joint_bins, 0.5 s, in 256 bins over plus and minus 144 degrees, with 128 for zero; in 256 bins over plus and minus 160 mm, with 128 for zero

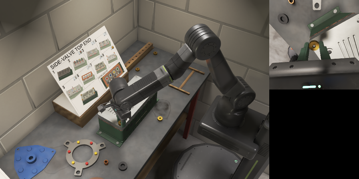R joints -53 44 74 0 63 168, 451 403 156, 0 0 -100, 91 -42 0, 27. Torso joints 463. Base. Camera -27 996 1149, 39 -58 -71, -82 -57 0

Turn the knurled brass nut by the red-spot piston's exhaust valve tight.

128 128 128 128 128 128 97 128 128 128 128
